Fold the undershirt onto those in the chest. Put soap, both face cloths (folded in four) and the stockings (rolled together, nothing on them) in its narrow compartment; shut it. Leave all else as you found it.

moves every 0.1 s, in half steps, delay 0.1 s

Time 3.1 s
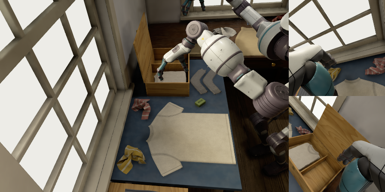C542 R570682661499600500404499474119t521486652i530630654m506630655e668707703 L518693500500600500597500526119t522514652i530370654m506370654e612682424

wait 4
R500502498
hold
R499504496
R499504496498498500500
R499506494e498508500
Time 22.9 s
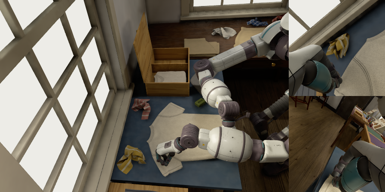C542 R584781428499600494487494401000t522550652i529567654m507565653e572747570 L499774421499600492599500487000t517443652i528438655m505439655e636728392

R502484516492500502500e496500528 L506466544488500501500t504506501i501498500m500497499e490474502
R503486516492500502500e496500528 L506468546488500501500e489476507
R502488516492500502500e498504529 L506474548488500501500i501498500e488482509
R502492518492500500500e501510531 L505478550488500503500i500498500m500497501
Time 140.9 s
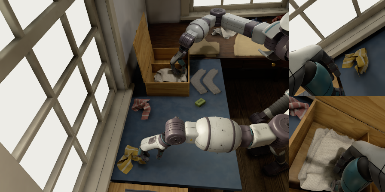C542 R537760594527596489412529536019t522541653i530583654m506579654e616709683 L483750412500600500599500487031t521468653i530416654m506417655e621711406

R500442484508486519500t500493500i500499500m500503500
R500446482508484519500
R502450479506482517500t500497500
R505452474503480516500
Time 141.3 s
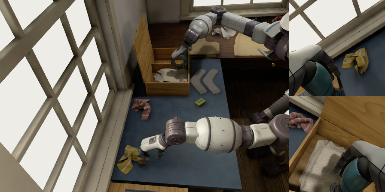C542 R537750592516599495406517529026t522535653i530582654m506582654e616707682 L483750412500600500599500487031t521468653i530416654m506417655e621711406

R509454467503478516500
R516456462501478514500
R523464456501478512500e498486498
R528468451500476510500
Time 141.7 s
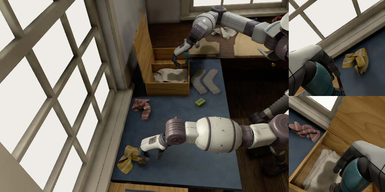C542 R539741585506600499401506515028t521534653i530582654m506582654e615706682 L483750412500600500599500487031t521468653i530416654m506417655e621711406

R530474450500478508500
R529482457499480504500
R521488467498484502500
R517492474498488502500
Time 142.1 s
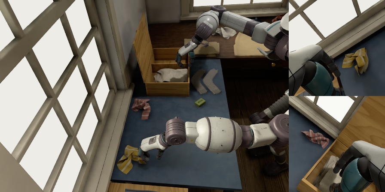C542 R544736576501600500400501500028t521534653i530582654m506582654e614704681 L483750412500600500599500487031t521468653i530416654m506417655e621711406

R511496483500492500500
R505498493500496500500
hold
hold
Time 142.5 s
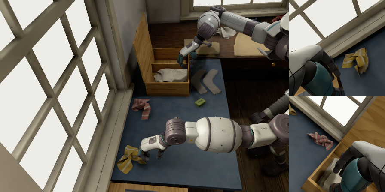C542 R546735573500600500400500495028t521534653i530582654m506582654e613704680 L483750412500600500599500487031t521468653i530416654m506417655e621711406

hold
R495502505500496500500t500497500i500504500m500503500
R488502511500490500500t500493500i500507500m500507500
R480504519500482500500t500490500i500510500m500510500
R474506522498476500500t500489500i500511501m500511500
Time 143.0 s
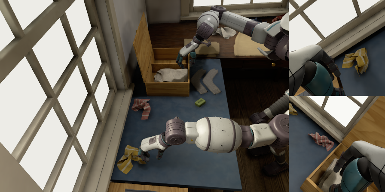C542 R544735574500600500400500491036t521530653i530587654m506587654e614704681 L483750412500600500599500487031t521468653i530416654m506417655e621711406

R469510525498470500500t500488500i500512500m500511500
R465510528498468500500t500488500i500512500m500511500
R465512528500466500500i500508500m500508500
R467514526498466500500
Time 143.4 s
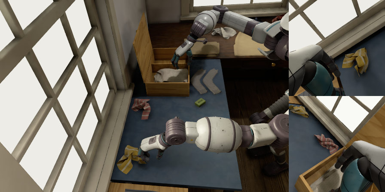C542 R538737579500600500404500471064t521516653i530601654m506600654e619706685 L483750412500600500599500487031t521468653i530416654m506417655e621711406

R467516526498466500500
R467518526498468500500
R469520525500468500500e510498508
R468522523500468500500
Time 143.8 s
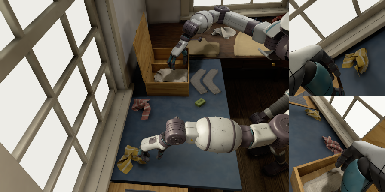C542 R531740584500600500414500449069t521513653i530603655m506603654e623707687 L483750412500600500599500487031t521468653i530416654m506417655e621711406

R468520521498466500500
R470522521498466500500
R470524521498466500500
R469524519500468500500
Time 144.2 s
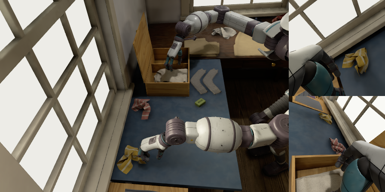C542 R525744589500600500429500430070t521513653i530603655m506603654e623708687 L483750412500600500599500487031t521468653i530416654m506417655e621711406

R471524517500468500500
R471524517500466502500
R471524519498466502500
R473526518498468500500
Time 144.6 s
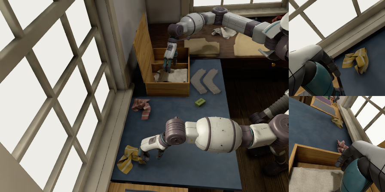C542 R519749592500600500447500415070t521513653i530603655m506603654e619709685 L483750412500600500599500487031t521468653i530416654m506417655e621711406

R475528516496468501500
R474532514496466501500
R474538514498466500500
R476544511498468500500e470512476
